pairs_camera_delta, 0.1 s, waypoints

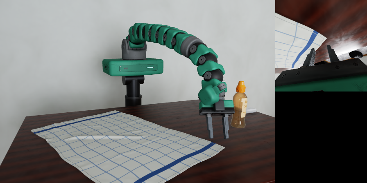R 279 151 757, -2 96 -29, 100 0 -6, 40. Camera 347, -1 -98 -20

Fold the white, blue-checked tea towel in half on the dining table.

position x=+7 y=+13 z=+2 rotation rx=-0.8 ry=-0.5 rz=+0.0
